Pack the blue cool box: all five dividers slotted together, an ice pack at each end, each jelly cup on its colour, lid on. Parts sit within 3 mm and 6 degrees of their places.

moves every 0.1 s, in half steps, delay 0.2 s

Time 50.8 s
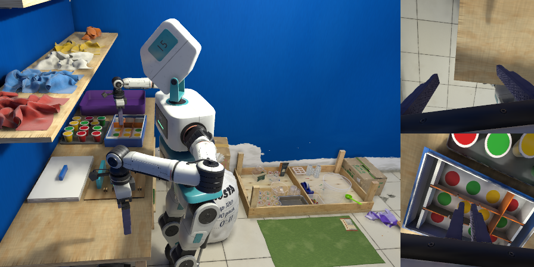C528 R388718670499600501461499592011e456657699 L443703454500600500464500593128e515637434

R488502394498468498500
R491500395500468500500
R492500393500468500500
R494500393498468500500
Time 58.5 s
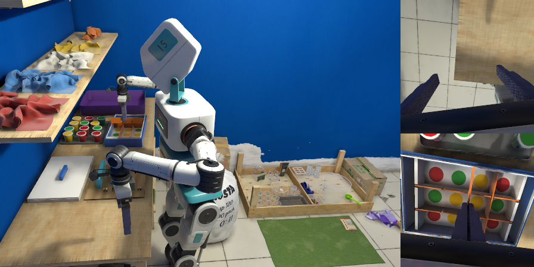C528 R393717686500600500493500600002e466660699 L443703454500600500464500593128e515637434

R500500498500500500500
hold
R502504500501500496500
R506510499500500490500
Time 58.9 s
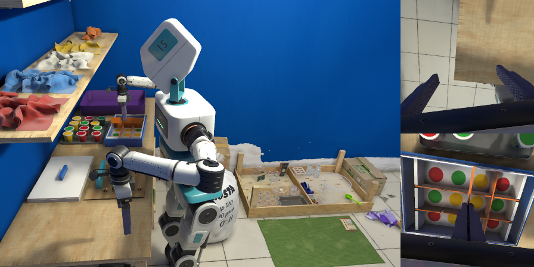C528 R393717686500600500493500600002e466660699 L443703454500600500464500593128e515637434

R504516499
R500518500
R494512499
R490506500
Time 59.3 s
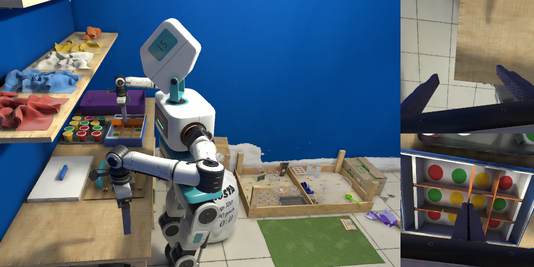C528 R394720686505600500493500600002e464659699 L443703454500600500464500593128e515637434

R494506499501500504500
R500510500500500508500
R500512500500500508500
R502514500
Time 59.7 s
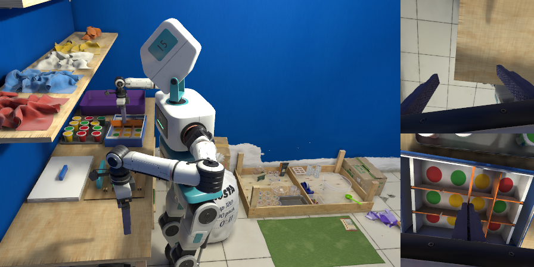C528 R393721686502600500493500600002e465659699 L443703454500600500464500593128e515637434

R502522500e504510499
R500528500
R500530500
R500530500
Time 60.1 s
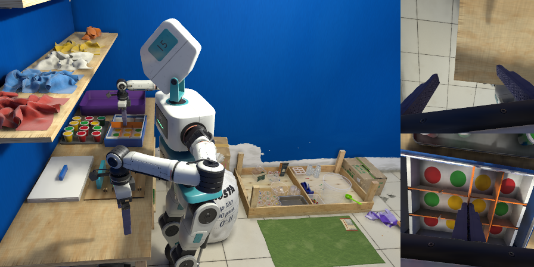C528 R393726686501600500493500600002e466660699 L443703454500600500464500593128e515637434

R500530500
R500528500
R500518500
hold
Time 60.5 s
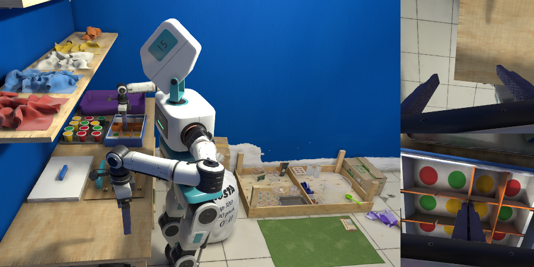C528 R393733686501600500493500600002e466660699 L443703454500600500464500593128e515637434

hold
R500500500500500500512
hold
hold
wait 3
